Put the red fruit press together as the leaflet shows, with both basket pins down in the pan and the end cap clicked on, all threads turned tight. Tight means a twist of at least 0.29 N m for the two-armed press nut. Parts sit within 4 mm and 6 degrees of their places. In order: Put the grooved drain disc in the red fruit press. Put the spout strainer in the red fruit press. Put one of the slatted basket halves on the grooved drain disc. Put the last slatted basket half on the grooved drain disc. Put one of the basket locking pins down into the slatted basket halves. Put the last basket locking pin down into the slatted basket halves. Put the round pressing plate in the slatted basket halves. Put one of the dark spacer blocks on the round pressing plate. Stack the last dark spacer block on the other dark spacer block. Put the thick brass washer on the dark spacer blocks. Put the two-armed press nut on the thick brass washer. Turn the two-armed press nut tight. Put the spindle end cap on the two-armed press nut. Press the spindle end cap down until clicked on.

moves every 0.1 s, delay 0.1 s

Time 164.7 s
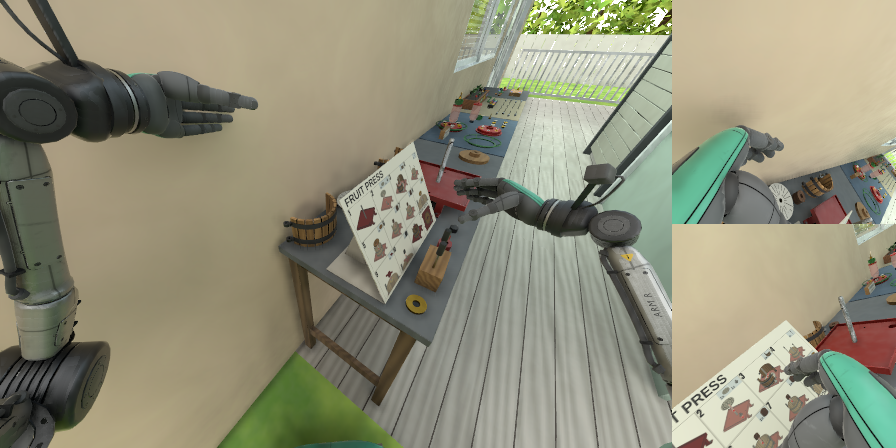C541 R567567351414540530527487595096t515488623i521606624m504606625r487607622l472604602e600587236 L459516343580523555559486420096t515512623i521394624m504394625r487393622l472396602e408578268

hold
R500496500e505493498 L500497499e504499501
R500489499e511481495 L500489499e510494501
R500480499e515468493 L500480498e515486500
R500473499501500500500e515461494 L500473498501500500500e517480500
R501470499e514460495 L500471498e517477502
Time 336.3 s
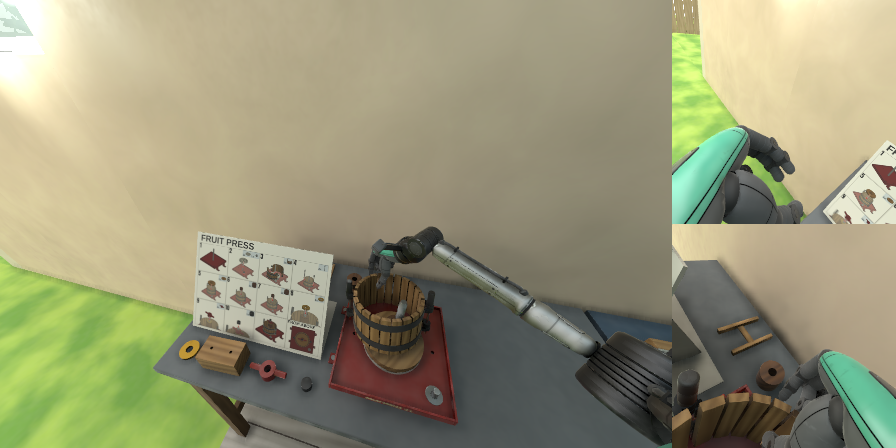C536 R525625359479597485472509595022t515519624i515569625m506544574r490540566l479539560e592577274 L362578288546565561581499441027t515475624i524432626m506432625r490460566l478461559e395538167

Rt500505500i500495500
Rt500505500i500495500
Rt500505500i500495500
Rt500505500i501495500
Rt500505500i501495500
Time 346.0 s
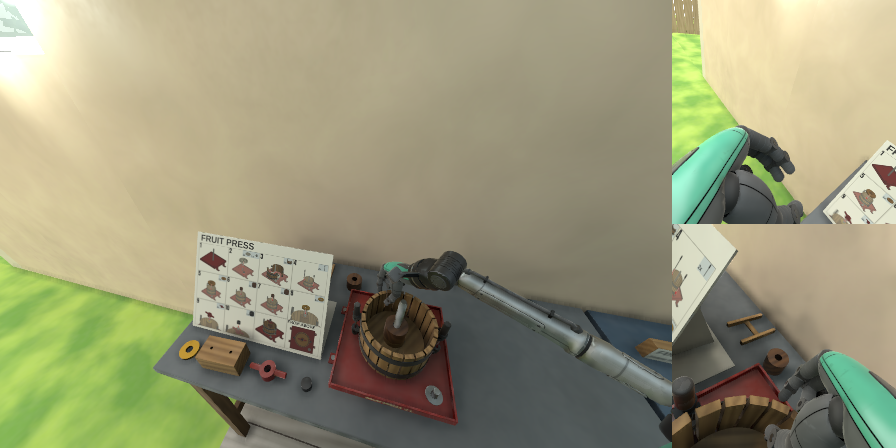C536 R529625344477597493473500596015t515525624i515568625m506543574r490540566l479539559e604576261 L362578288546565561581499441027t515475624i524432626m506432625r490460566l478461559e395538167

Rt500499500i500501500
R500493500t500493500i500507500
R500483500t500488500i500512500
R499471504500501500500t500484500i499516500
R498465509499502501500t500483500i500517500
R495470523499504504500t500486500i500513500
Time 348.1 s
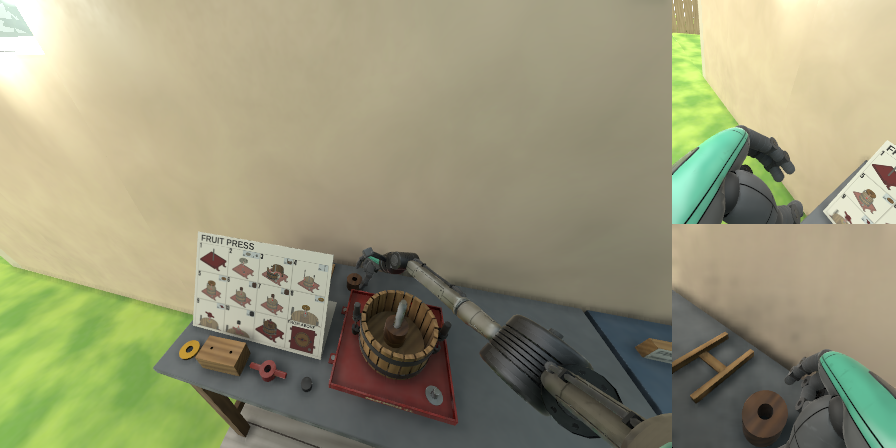C536 R517650384456590497493500600053t515500625i515593625m506543574r490541566l479539559e566583284 L362578288546565561581499441027t515475624i524432626m506432625r490460566l478461559e395538167

hold
R495506501t500502500i500496500
R492512502500501499500t500504500i500494500
R490516502
R493514501t500504500i500494500
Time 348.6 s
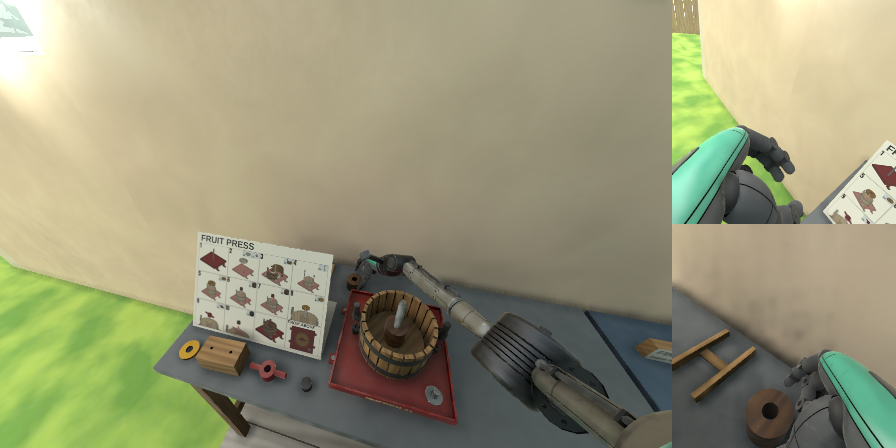C536 R515654384457590497494500600048t515503625i515589625m506543574r490541566l479539559e563583285 L362578288546565561581499441027t515475624i524432626m506432625r490460566l478461559e395538167

R496509500t500504500i500494500
Rt500504500i500495500
Rt500504500i500495500
Rt500503500i500495500
Rt500503500i500495500
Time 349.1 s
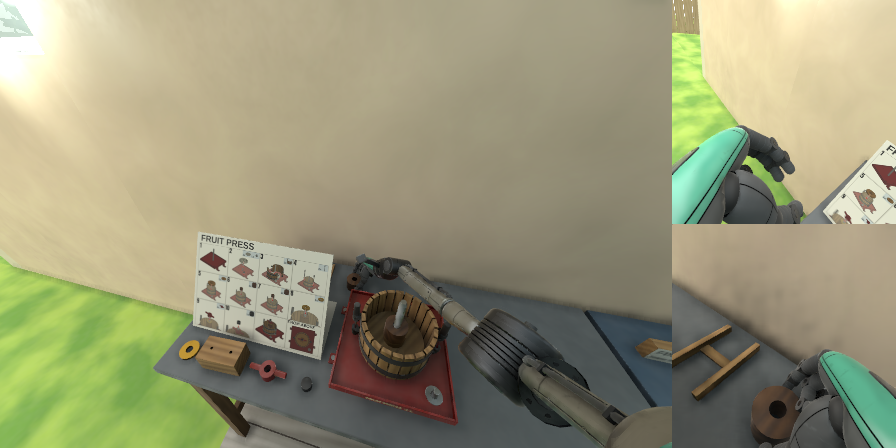C536 R514657384457590498494500600038t515508625i515581625m506543574r490541566l479539559e558582286 L362578288546565561581499441027t515475624i524432626m506432625r490460566l478461559e395538167

Rt500503500i500495500
Rt500504500i500495500
Rt500504500i500495500
Rt500502500i500497500
Rt501509499i501491498m500500498r500500498l500500499
Rt501516498i501485497m500500497r500500497l500500497
Rt501518498i502484497m500500497r500500497l501500497
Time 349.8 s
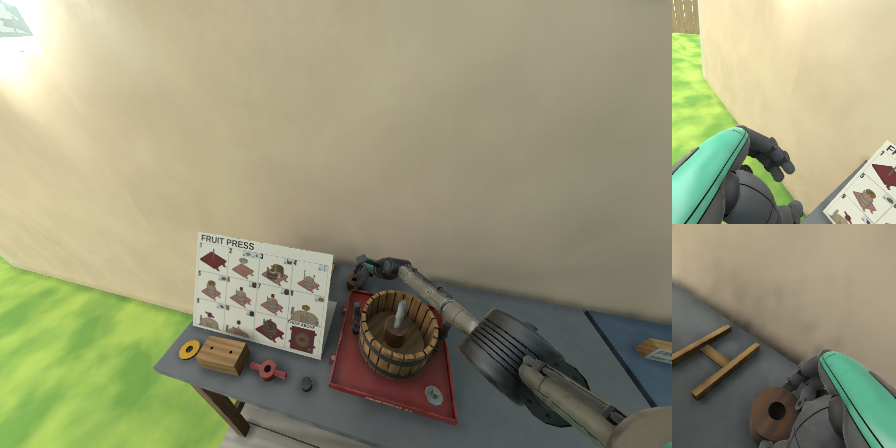C536 R514657384457590498494500600032t515512625i515575625m506543574r490541565l479539559e558582286 L362578288546565561581499441027t515475624i524432626m506432625r490460566l478461559e395538167

Rt501519497i502482496m500500497r500500497
R500494501m500500497r500500497l501501498
R500485501m500500497r500500497l500500498
R501473498500499500500m500500497r500500497l500500498
R502462493m500500497r500500497l500500498
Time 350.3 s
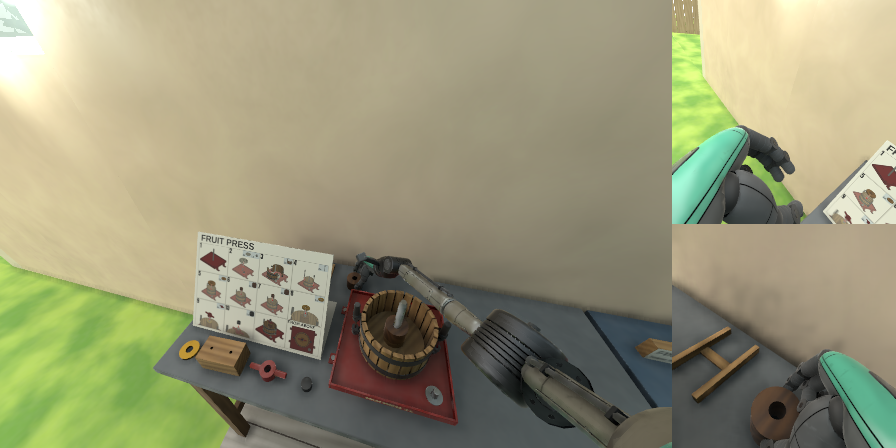C536 R514654384457590497494500600030t515513624i515574625m506543569r490540561l479540555e560582286 L362578288546565561581499441027t515475624i524432626m506432625r490460566l478461559e395538167

R504454484500497501500e542500487
R506452473500495501500m500500497r500501498l500501498
R508452466499493500500
R509453464499492500500
R509453464499492501500m500501499r499501499l500501499
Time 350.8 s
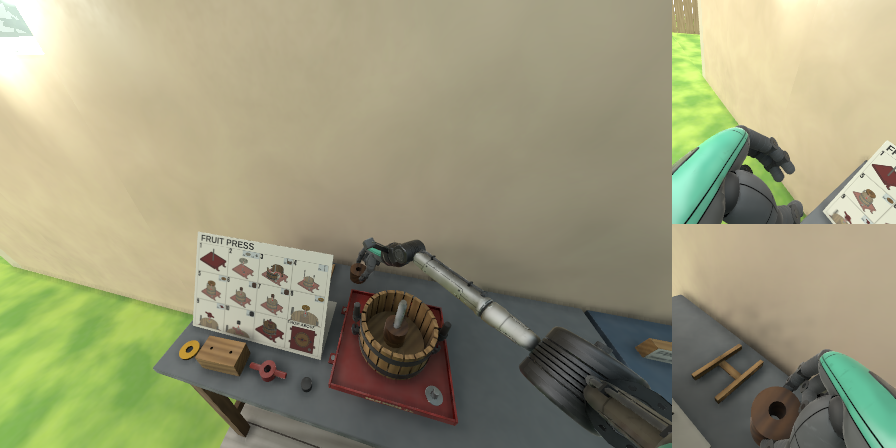C536 R516633375457590495489500599031t515513624i515574625m506543564r490541557l479540552e580582278 L362578288546564561581499441027t515475624i524432626m506432625r490460566l478461559e395538167

R508453464499492501500
R508452464499492500500
R508452464499492500500m500501499r500502499
R508452464499492501500
R509452464499492501500e528477487
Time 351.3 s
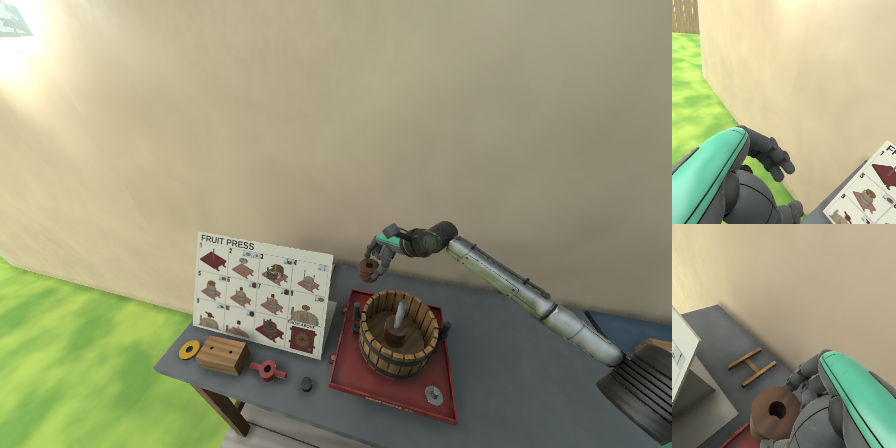C536 R520610356458590490476500597031t515513624i515574625m506545563r490542556l478541551e597576270 L362578288546564561581499441027t515475624i524432626m506432625r490460566l478461559e395538167

R510454464500491501500
R513456462499489500500
R516465462499485500500
R519477465499481500500
R520491470499480501500
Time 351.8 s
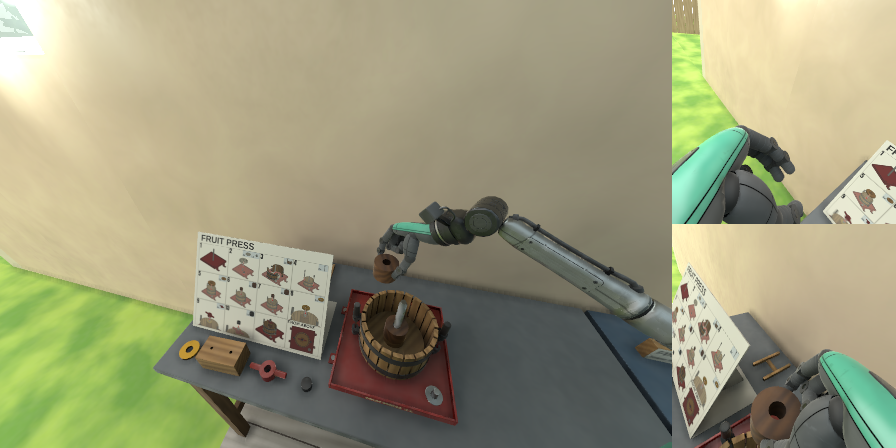C536 R526588337461590483460500592031t515513624i515574625m506545563r490543556l478541551e611564262 L362578288546564561581499441027t515475624i524432626m506432625r490460566l478461559e395538167

R519501475499481501500
R515510482499485501500
R508517491499491501500
R503517498
R500510501
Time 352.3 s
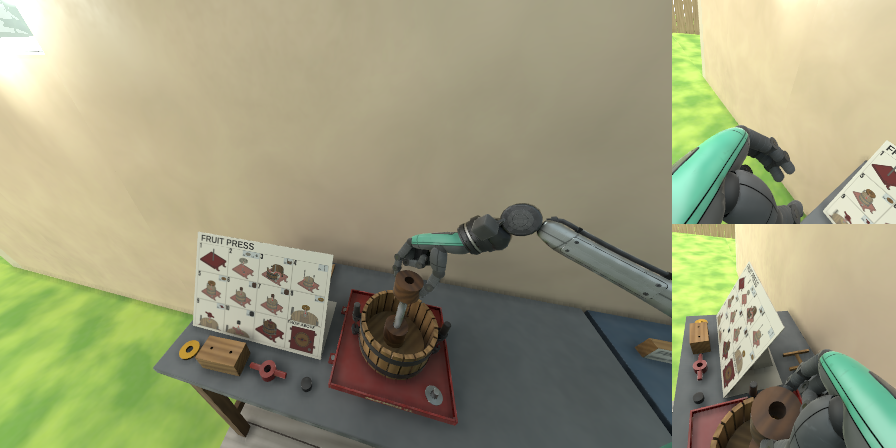C536 R534590325466590472437501578031t515513624i515574625m506545563r490543556l478541551e617559254 L362578288546564561581499441027t515475624i524432626m506432625r490460566l478461559e395538167

hold
hold
hold
R500505500501500500500
R500511499
R501514499501500500500
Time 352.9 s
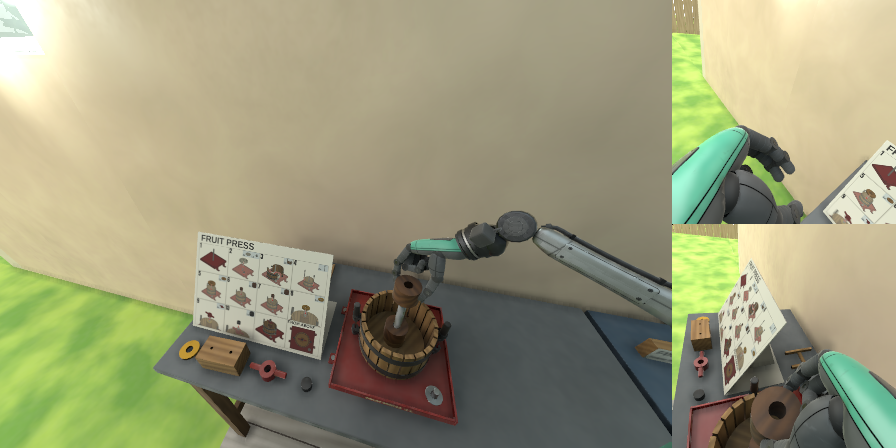C536 R534593326466590472437500577031t515513624i515574625m506545563r490543556l478541551e616560253 L362578288546565561581499441027t515475624i524432626m506432625r490460566l478461559e395538167

R501514500
R500518500
R500524500
R500531500
R500534501
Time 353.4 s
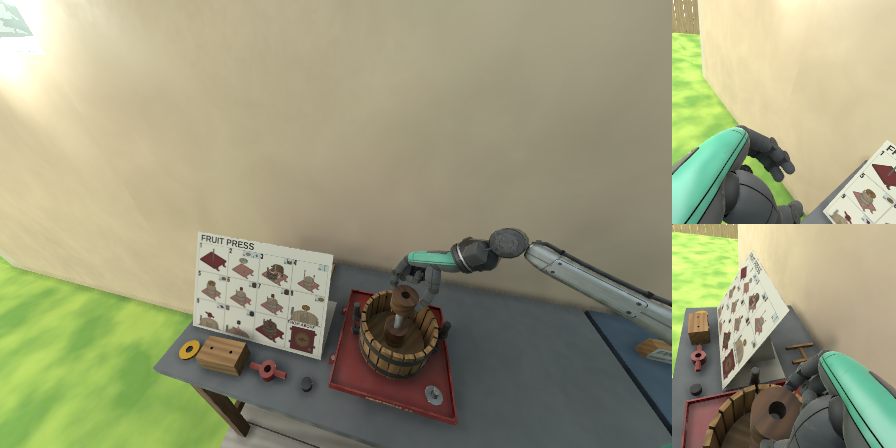C536 R534602325466590473436500577031t515513624i515574625m506545563r490543556l478541551e616562252 L362578288546565561581499441027t515475624i524432626m506432625r490460566l478461559e395538167

R500534500
R501530500
R501524500
R500517500
R500509500t499518497
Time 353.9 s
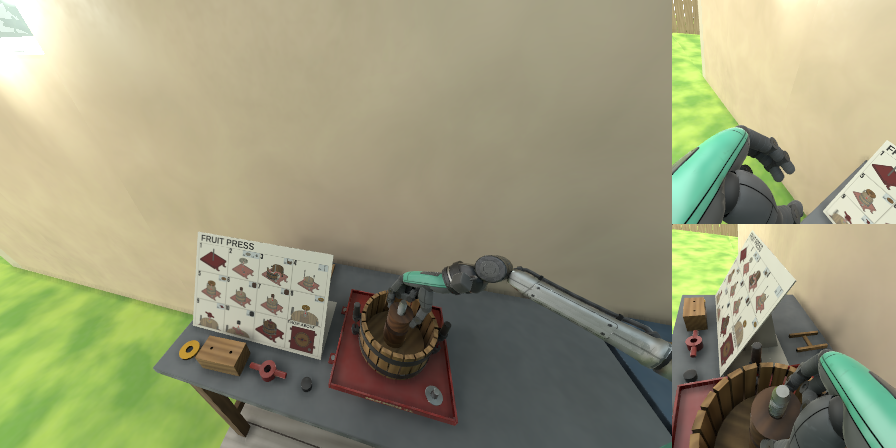C536 R535618325466590473436499577031t515513624i515574625m506545563r490543556l478541551e613568251 L362578288546565561581499441027t515475624i524432626m506432625r490460566l478461559e395538167

hold
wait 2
Rt501518498
hold
R501499501
hold
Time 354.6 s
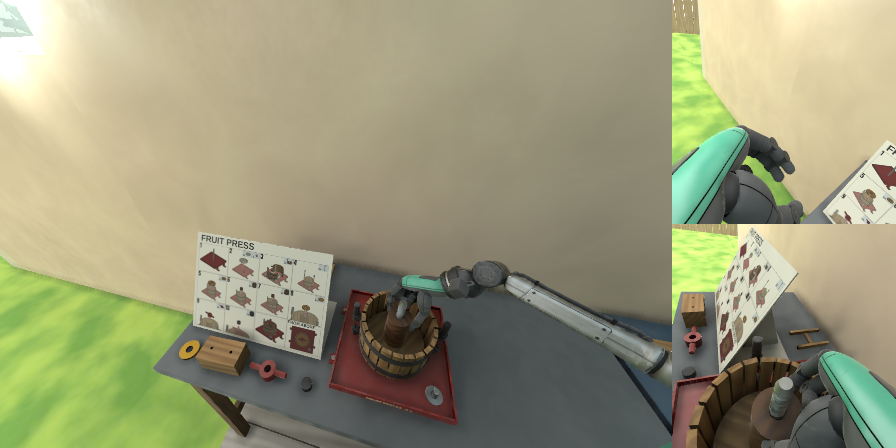C536 R535620325466590473437499577032t514513624i515574625m506545563r490543556l478541551e613569251 L362578288546565561581499441027t515475624i524432626m506432625r490460566l478461559e395538167

hold
Rt501509499i501491498
Rt499500500i499500500
Rt500499500i500501500
Rt499499500i500502500
Rt499499500i500502500
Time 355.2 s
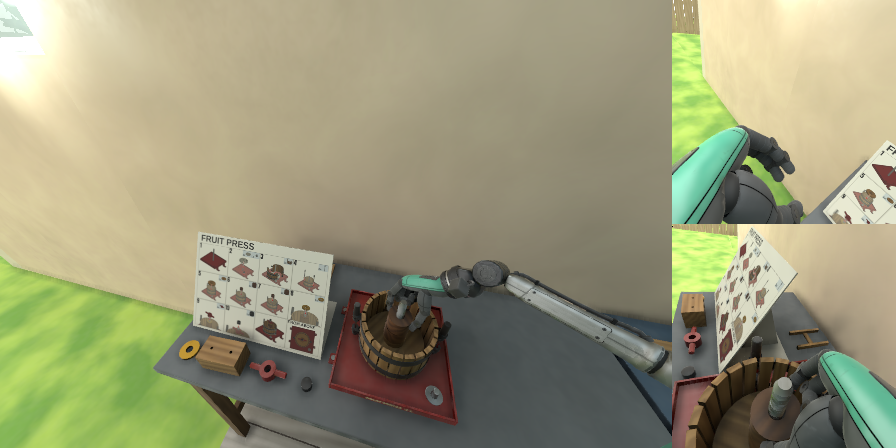C536 R535620326466590473437499577034t514511624i515576625m506545563r490543556l478541551e613569251 L362578288546565561581499441027t515475624i524432626m506432625r490460566l478461559e395538167

Rt500498500i500502500
Rt500493500i500509500m500499504r500498503l500500502
Rt501493500i500512500m500498507r500499503l500499503
Rt501496500m500498507r500498506l501498506
Rm500500506r500499504
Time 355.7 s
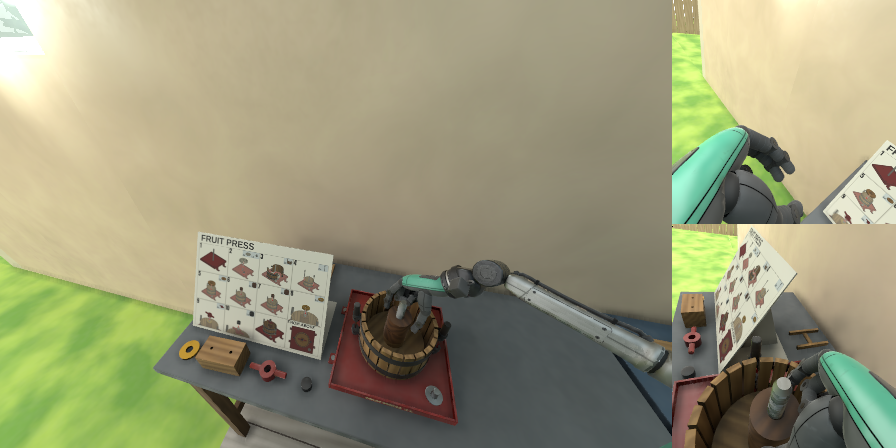C536 R535620326466590473437499577046t514504624i515587625m506543568r490542559l478541553e613569251 L362578288546565561581499441027t515475624i524432626m506432625r490460566l478461559e395538167

Rm500500505l500500503
Rr500500502l500500502
Rm500500502r500500502
Rr500500502l500500502
Rr500500502
Rl501500501
Rr500499501
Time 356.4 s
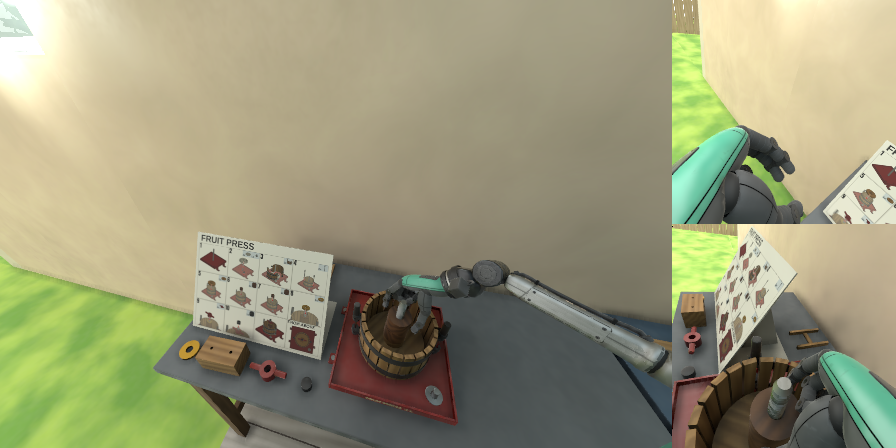C536 R535620326466590473437499577047t515504624i515589625m506543574r490541565l478540559e613569251 L362578288546565561581499441027t515475624i524432626m506432625r490460566l478461559e395538167

Rr500499501
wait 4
Lt500501500i500498500
Lt500509502i499489502m499507496
Lt500522502i497476502m499519478
Lt500531499i493469498m500523460
Lt500528497i493475496m500514459
Li497487497m501504477
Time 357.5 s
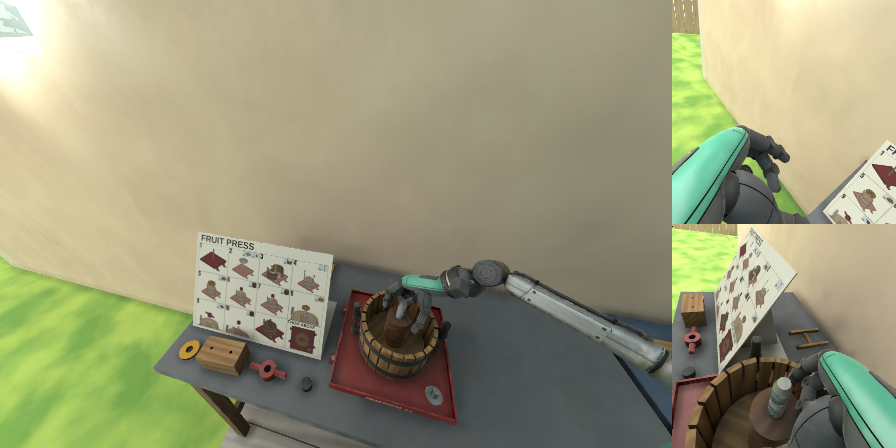C536 R535620326466590473437499577047t515504624i515589625m506543574r490540566l479539560e613569251 L362578288546565561581499441050t515495626i521408627m505452601r490460566l478461559e395538167

Li497495498m501501490
Lm500500496
Li499499500m500500497
hold
hold
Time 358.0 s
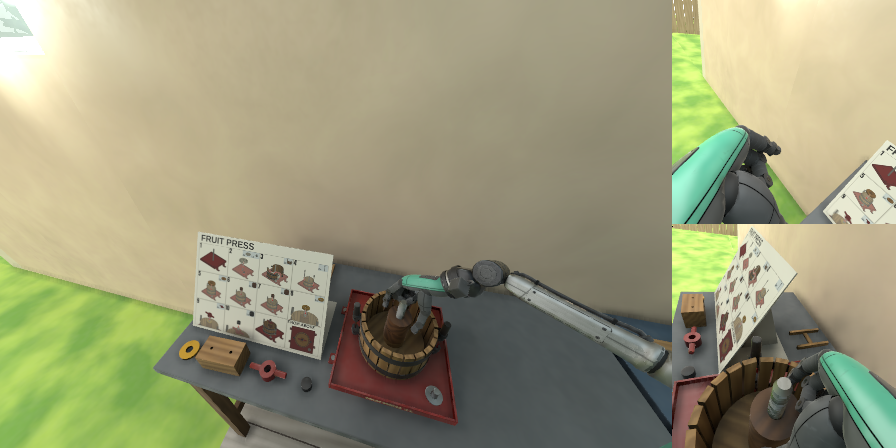C536 R535620326466590473437499577047t515504624i515589625m506543574r490540566l479539560e613569251 L362578288546565561581499441071t515512623i515396624m506456575r490460566l478461559e395538167

hold
L501499501498501502500
L501498503497503504500
L502497505495505506500
L503496507493507508500
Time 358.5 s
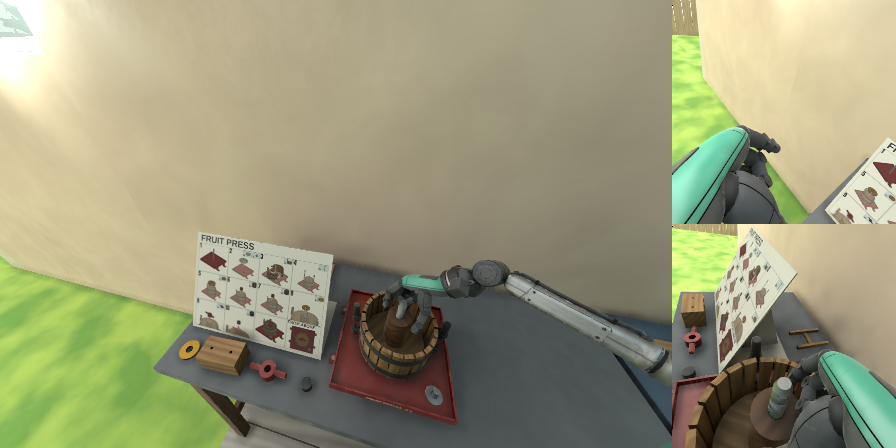C536 R535620326466590473437499577047t515504624i515589625m506543574r490540566l479539560e613569251 L362578288545567559580500439072t515512623i515394624m506457575r490460566l478461559e394537168

L505496509491509510500
L507496511489511511500e484481516
L508495513488512513500e483479519
L510495516487514515500e481478524
R500500500 L512497519486515516500e480480527
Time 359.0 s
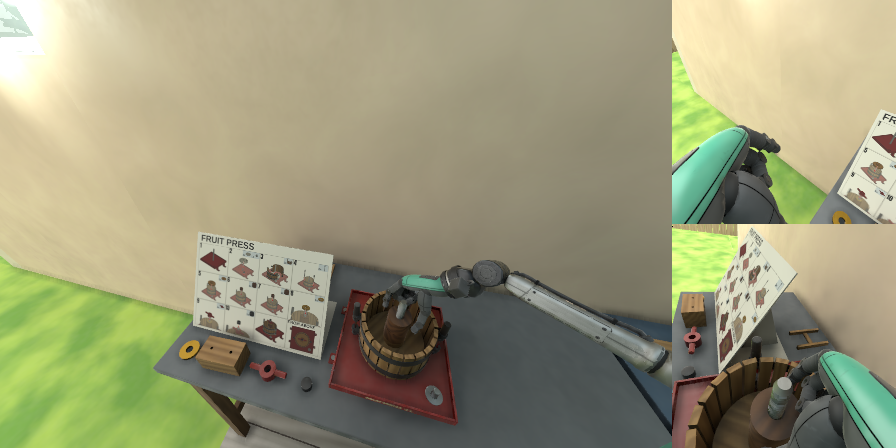C536 R535620326466590473437499577047t515504624i515589625m506543574r490540566l479539560e613569251 L364576292540583540568502427072t515512623i515394624m506457575r490460566l478461559e387529174

L514497521486516517500e479482532
L517499524486517517500e479483535
L520499526487518518500e480486539
L523501528487518518500e480491543
L526502529488517518500e481498546
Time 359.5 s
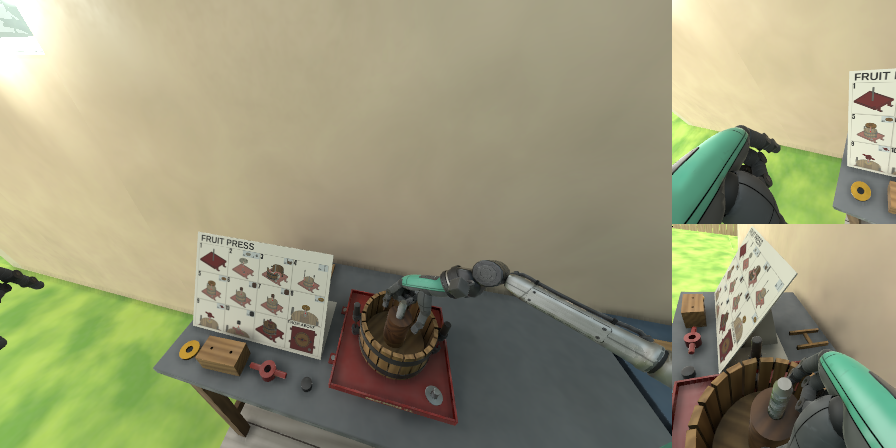C536 R535620326466590473437499577047t515504624i515589625m506543574r490540566l479539560e613569251 L371576302520598509544499410072t515512623i515394624m506457575r490460566l478461559e377520191

R500499500 L529502530490517516500e483503547
L531504530492516515500e486508548
L532505529494514513500e489515548
L532505528496512512500e491523544
L529505525498509509500e494533540
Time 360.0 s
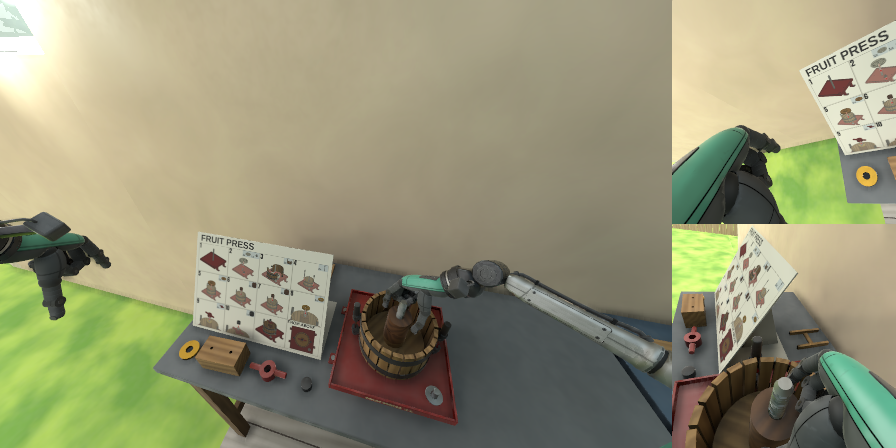C536 R535620325466590473437499577047t515504624i515589625m506543574r490540566l479539560e613569251 L385578316491599490518492402072t515512623i515394624m506457575r490460566l478461559e369523215

L525505521500505507500e497539534
L519505516501501504500e502542527
L511507510501497503500e504548519
L501510506501498504500e509555513
L492510507504508510500e513555503
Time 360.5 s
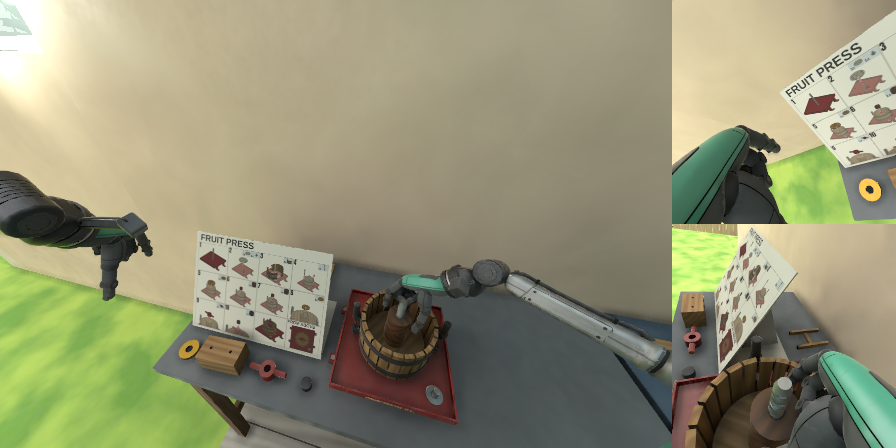C536 R535620325466590473437499577047t515504624i515589625m506543574r490540566l479539560e613568251 L396581325480597489513492401072t515512623i515394624m506457575r490460566l478461559e368542231

L486510508505519516500e516555494
L482509506506523517500e519552485
L479509499507518513500e521547477
L480511491508507500500e521539470
L488512485509493479500e519530466
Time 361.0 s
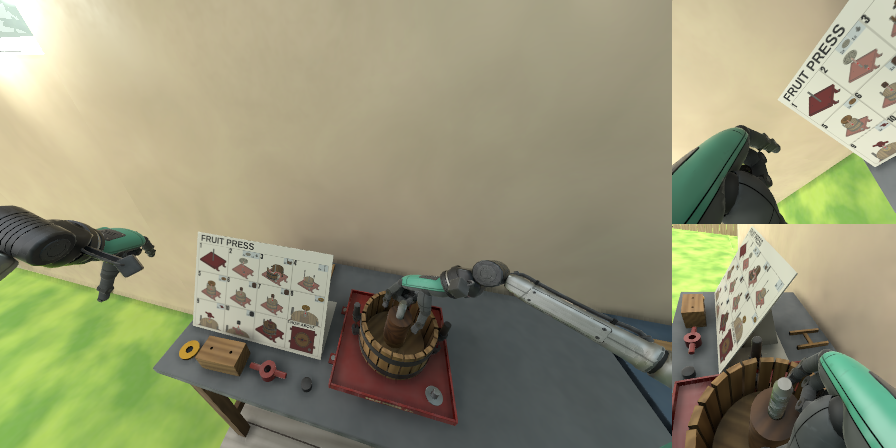C536 R535620325466590473437499577047t515504624i515589625m506543574r490540566l479539560e613569251 L388586329459591506488501401072t515512623i515394624m506457575r490460566l478461559e377570227

L496510481510482461500e517521465
L497504479511476454500e516515464
L492498478510474455500e516510463
L486492476510474458500e516506464
L481488475509475461500e515502464
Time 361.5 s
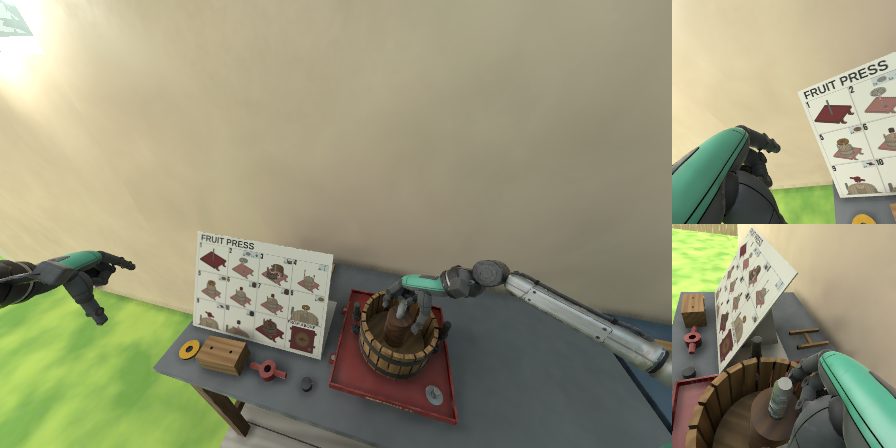C536 R535620325466590473437499577047t515504624i515589625m506543574r490540566l479539560e613569251 L386590320513597519523516404072t515512623i515394624m506457575r490460566l478461559e386580209

L478486473508476465500e515500466
L475483473508478469500e514497468
L474482473508479472500e514496470
L474482472507481476500e514495472
L475485471506484483500e515495475
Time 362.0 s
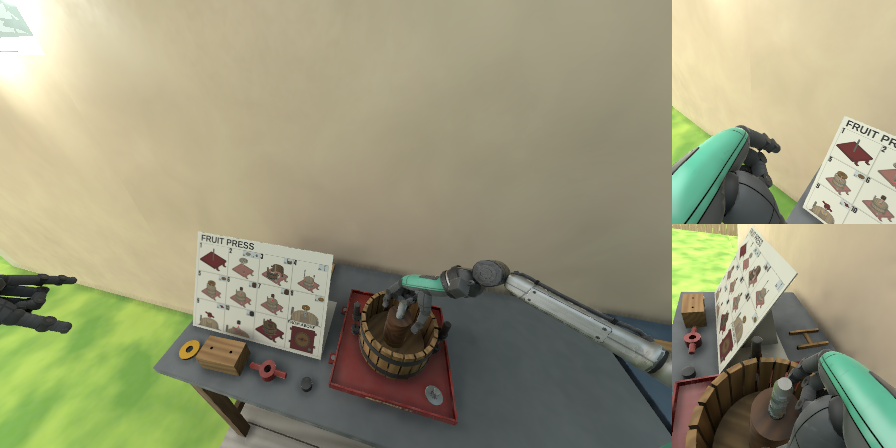C536 R535620326466590473437499577047t515504624i515589625m506543574r490540566l479539560e613569251 L376581307552571547566502425072t515512623i515394624m506457575r490460566l478461559e394580192

L477491469504488492500e516496477
L480498469501492499500e516498480
L484502472499495504500e515499484
L488503477498497505500e513499488
L492502483498498505500e510499491
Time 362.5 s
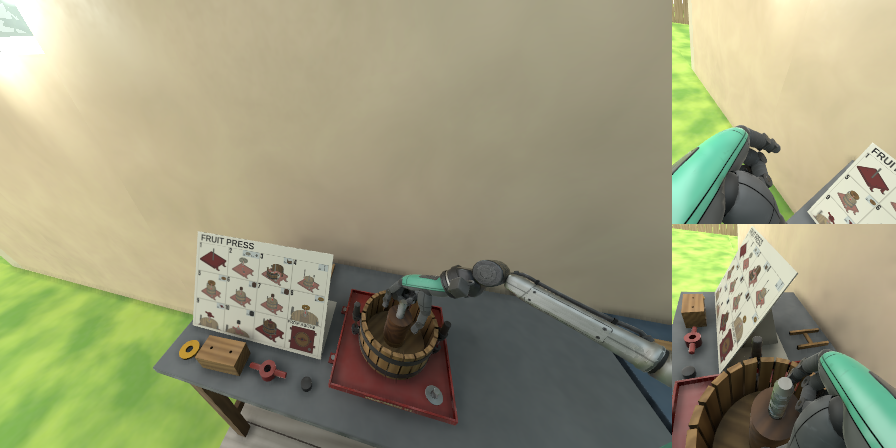C536 R535620326466590473437499577047t515504624i515589625m506543574r490540566l479539560e613569251 L364577293550561561579496439072t515512623i515394624m506457575r490460566l478461559e401578181

L495501490e506499494
L498501496
hold
hold
hold
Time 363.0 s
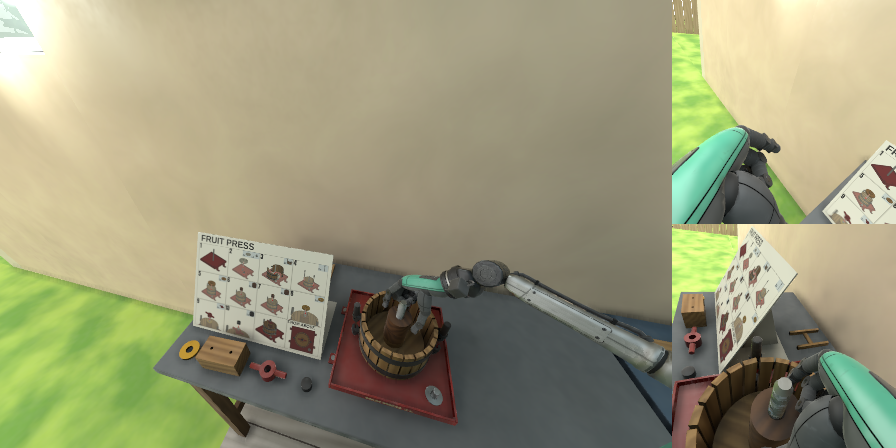C536 R535620326466590473437499577047t515504624i515589625m506543574r490540566l479539560e613569251 L362578288546564561580499441072t515512623i515394624m506457575r490460566l478461559e404578178

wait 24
R506492505 L504509505498501502500t500491502i499509502
R513482511 L508520511496502504500t500486502i499515502
R520469517 L513533518494503505500t500485499i500516497
R523461519 L516541523492504506500t500489495i500511492
R527456519500503501500 L518547526491505507500t500491490i500507490
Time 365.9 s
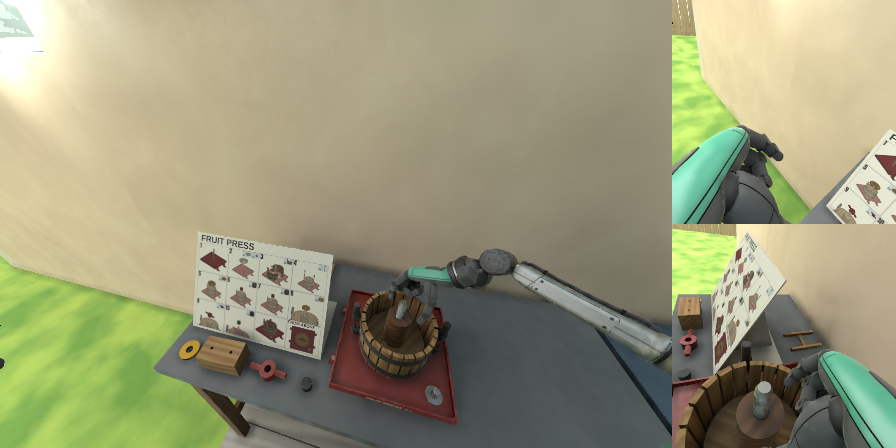C536 R539614329466590473437499577047t515504624i515589625m506543574r490540566l479539560e614566252 L365586292545569557579499439051t515499625i515410625m506457575r490460566l478461559e403579179

R529458517499507502500 L519549527491505508500t500495493i500504492
R527474510499513504500 L519549526491505509500t500497494i500504493
R524491502498517505500e515473481 L520549526491505509500t500497497i500501500e485503519
R522504497498519505500 L520549526491504508500t500494498i500504500m500500498r500500499l501500499
R520506496498519505500 L520549527491504508500t500498498i500501499m500500499l501500500
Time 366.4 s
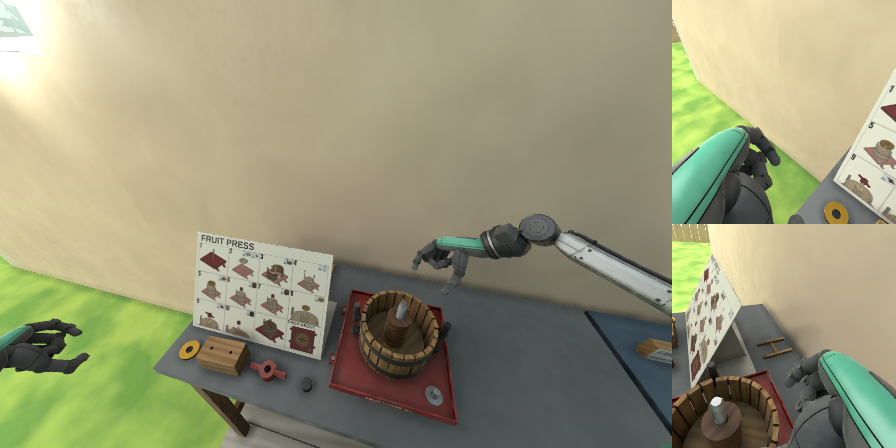C536 R552598336458588478450498586047t515504624i515589625m506543574r490540566l479539560e619557249 L374611304539583541573499432036t515489614i515419613m506457575r490460566l478461559e397580186

R519507496498520506500 L519549527491505509500t500496500i501505498m500500499r500500499l500500499
R518507496499520506500 L519550527491505509500t500493500i501508498m500500497r500500497l500500498
R518507496499519506500 L519550527492505509500t500502497i500498499m500500501r500500501l500500501
R519506496499519506500 L520550527492504509500t500502499i500498500m500500501r500500501l500500501
R521506496499520506500 L518548524493504508500t500505498i499494500m500500502r500500502
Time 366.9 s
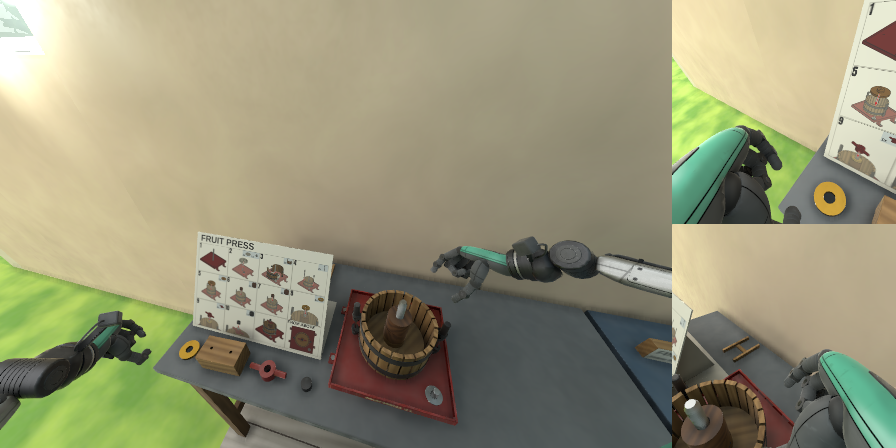C536 R561601334444583492482497598047t515504624i515589625m506543574r490540566l479539560e624531243 L384637317529593524567499426026t515482612i516425611m506457572r490460564l479461558e394586202

R522507496500521505500 L516545520494503506500m500500501
R522507495500520505500 L511537512497502504500
R520507494501520505500 L507528506i500499500
R518506494501520506500 L503515501
R518507494501520506500e501499488 L501505500500500500500
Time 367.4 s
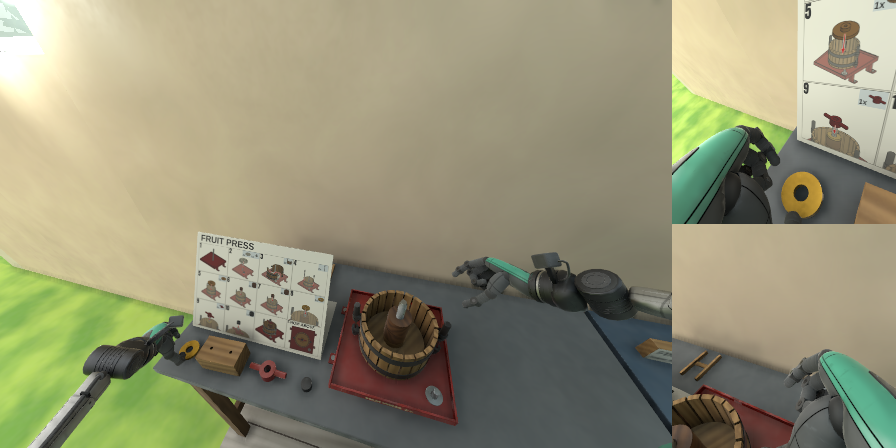C536 R572605333437577513518498598047t515504624i515589625m506543574r490540566l479539560e623522237 L390657326521597515564498423034t515487610i515420611m506457574r490460566l478461559e400594215

R518507495502519505500e500496493
R518507495502519505500e500496494 L500500500
R518508495502519505500e500498496
R518507495502520505500
R517507495502519505500
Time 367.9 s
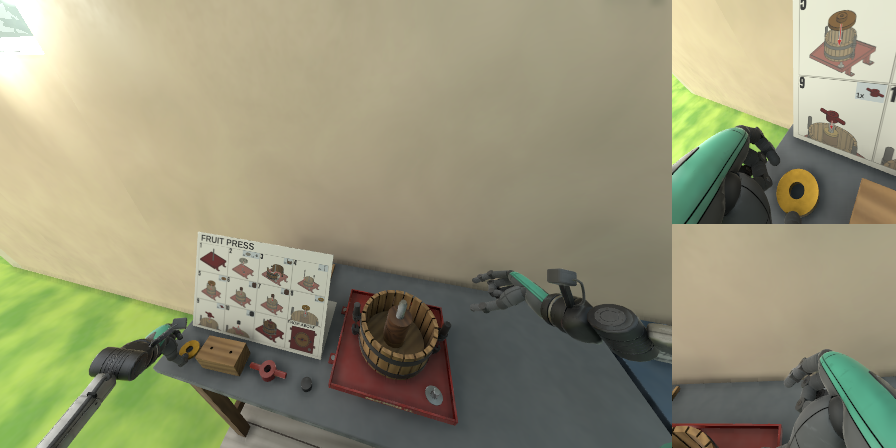C536 R581608332439570537550498587047t515504624i515589625m506543574r490540566l479539560e623521234 L391659326521597515563498423034t515487610i515419611m506457574r490460566l478461559e400595216

R515506496502517505500
R512505497502513504500
R508503498501510502500
R505502499501506501500
hold
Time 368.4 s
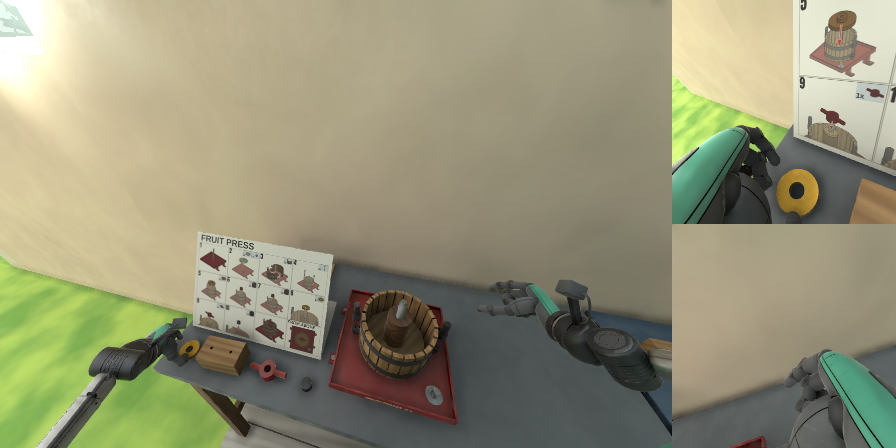C536 R588610330446564555572500570047t515504624i515589625m506543574r490540566l479539560e623522234 L390659326521597515564498423034t515487610i515419611m506457574r490460566l478461559e400595216

R500500500500500500500
hold
hold
L501506502
L503511504
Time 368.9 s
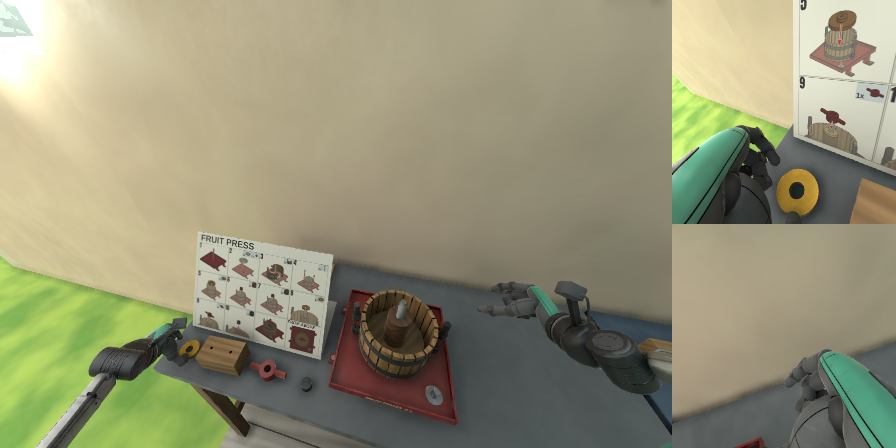C536 R588611330447564556573500569047t515504624i515589625m506543574r490540566l479539560e624522234 L390659326521597515564498423034t515487610i515419611m506457574r490460566l478461559e400595216

L504513504
L503511503
L503510502
L502508501
L501504501
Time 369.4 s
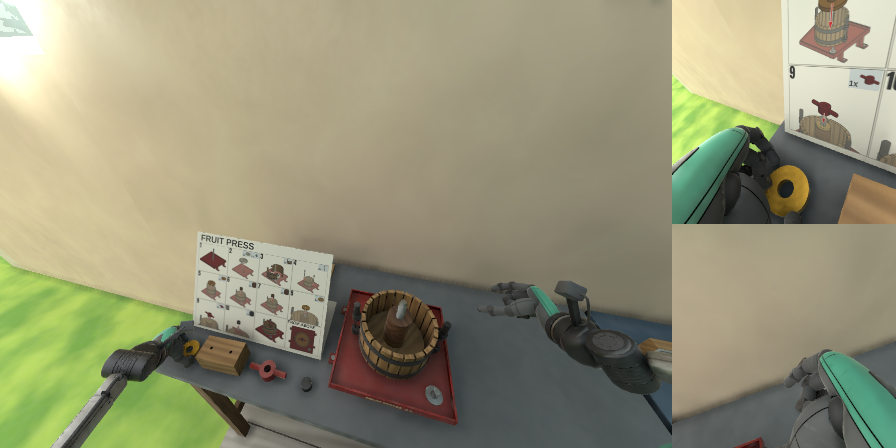C536 R588611330447564556573500569047t515504624i515589625m506543574r490540566l479539560e624522234 L392664327521597515564498423034t515487610i515419611m506457574r490460566l478461559e403597218

hold
L500502500500500499500
hold
hold
hold
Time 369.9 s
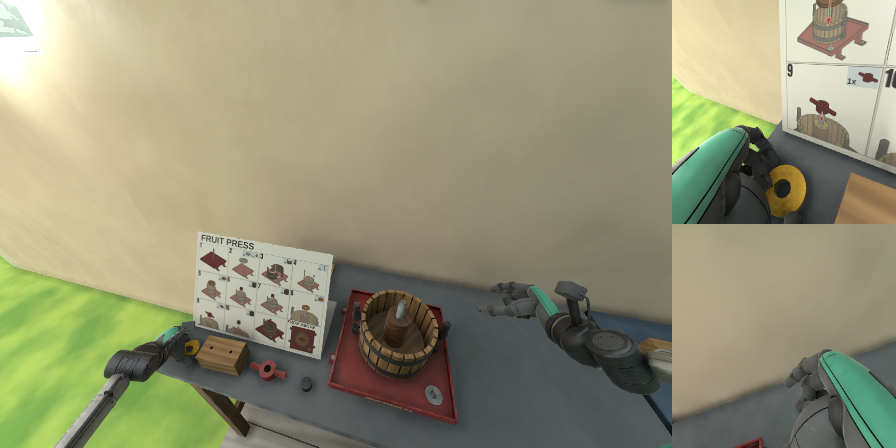C536 R588611330447564556573500569047t515504624i515589625m506543574r490540566l479539560e623522234 L392665328521596515563498423034t515487610i515420611m506457574r490460566l478461559e403597219

Lt501495496i501505496
hold
hold
Lt500500501i500499500
Lt500497501i501503500m500500498r500500498l501500499
L500500500t500493499i501508498m500500497r500500497l501500497
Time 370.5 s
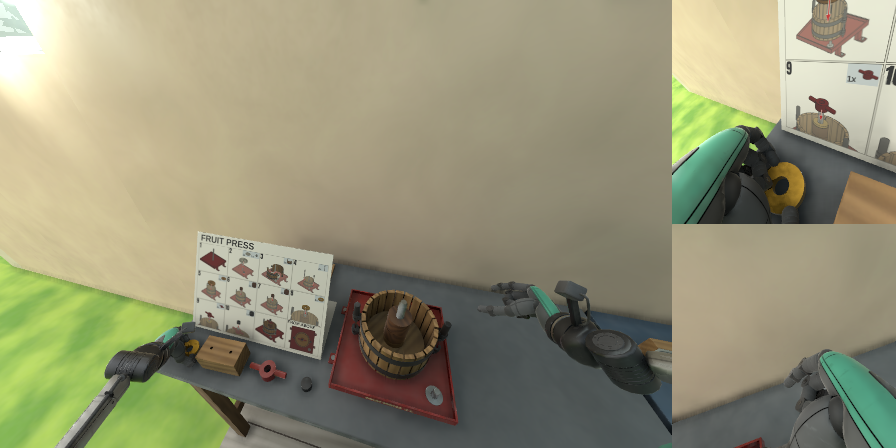C536 R588611330447564556573500569047t515504624i515589625m506543574r490540566l479539560e624522234 L392666328521596515564498423028t516483607i516423608m506457574r490460566l478461559e403597219

L501501500t500491498i501509498m500500497r500500497
L501502500t501489497i501511497m500500497r500500497l501500497
L501503500m500500497r500500497
Lm500500497r500500497l500499498
Lm500500497r500500497l500500498
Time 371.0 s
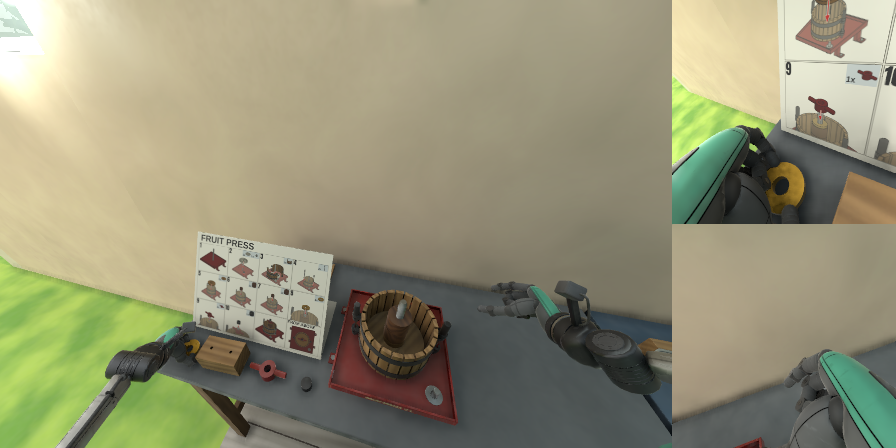C536 R588611330447564556573500569047t515504624i515589625m506543574r490540566l479539560e623522234 L392666328521596515564498423026t516482607i516424607m506456570r490460562l479461555e403597219

Lm500500497l500500498
Lm500500497r500499497l500499498
hold
Lm500499498l500499499
Lm500499498r499499499l500499499
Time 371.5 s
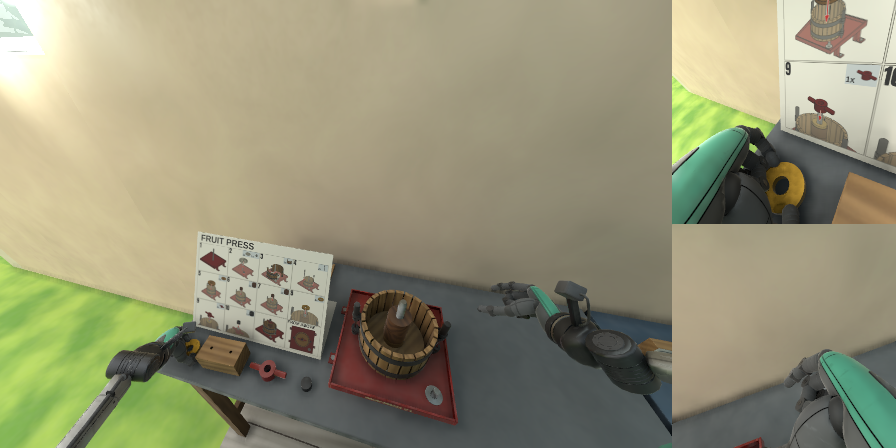C536 R588611330447564556573500569047t515504624i515589625m506543574r490540566l479539560e623522234 L392666328521596515563498423027t517482607i516424607m506456564r490459557l479459552e403597219

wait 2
L500492500r500499499
L501483500
L505470501500501500500
L512462500500503500500
L525459500500507500500
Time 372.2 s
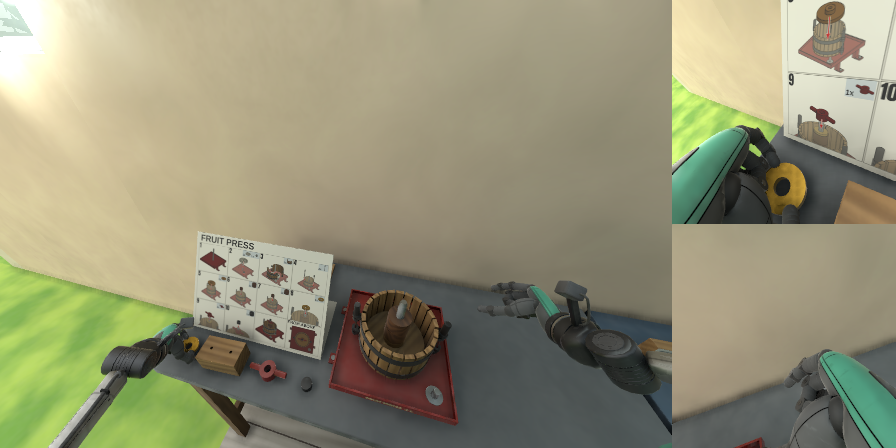C536 R589610330447564556573500569047t515504624i515589625m506543574r490540566l479539560e624522234 L393660328521597515563498423027t517482608i516425608m506455563r490458556l478459551e402596217

L536461499500511500500
L543463500500513500500
L544463500500513500500
L544463500500513500500
L543463500500513499500e491495509
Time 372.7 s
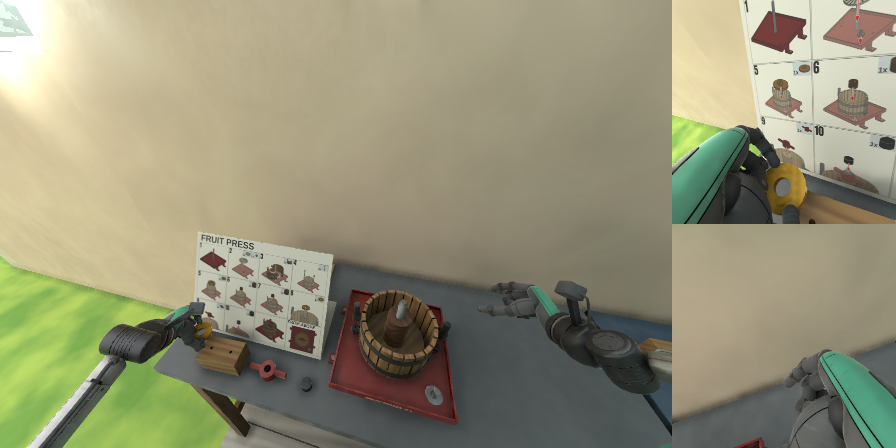C536 R589610330447564556573500569047t515504624i515589625m506543574r490540566l479539560e624522234 L411640327523597512549499413027t517482608i516425608m506455563r490458556l478459551e399594215

L544464500499514499500
L543463500499513499500
L544463500500513499500
L545463500500513499500
L545465500500514500500
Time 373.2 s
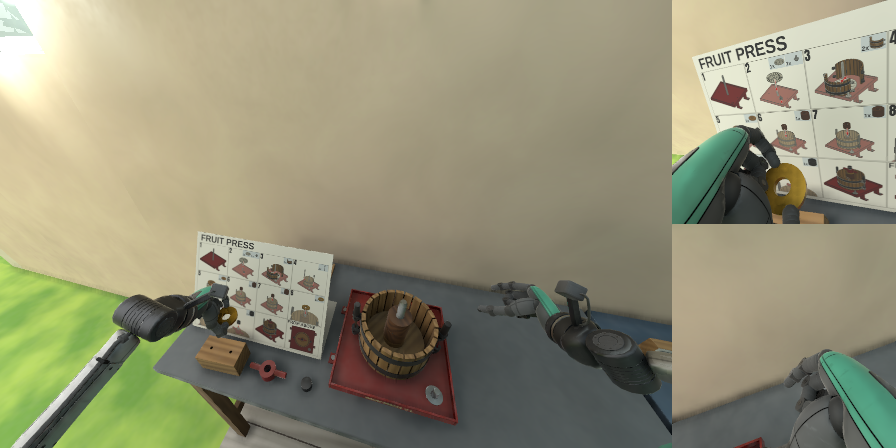C536 R589610330447564556573500569047t515504624i515589625m506543574r490540566l479539560e624522234 L433622327526597506528498404027t517482608i516425608m506455563r490458556l478459551e396592222

L546467500500514500500
L548470500500514500500
L550472500500514499500
L551475500500515499500
L552478500499516499500
